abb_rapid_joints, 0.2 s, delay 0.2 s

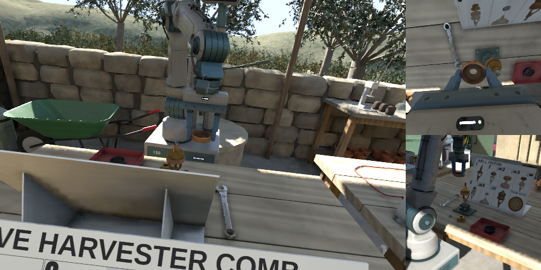R joints 9 14 34 99 -8 70 25, 492 151 217, 0 0 -100, 4 -100 0, 56. Torso joints 455. Base. Camera 1022 183 442, -92 -5 -39, -10 99 10
MoveAbsJ [9.3,14.1,34.1,98.7,-8.5,69.6,24.7], vmax, fine, tool0;
g_MoveTo 55.8;
Set_torso [455.2];
Set_base [0.0,0.0,0.0];

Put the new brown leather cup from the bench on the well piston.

MoveAbsJ [16.3,8.3,31.4,106.3,-4.9,66.7,14.5], vmax, fine, tool0;
g_MoveTo 45.8;
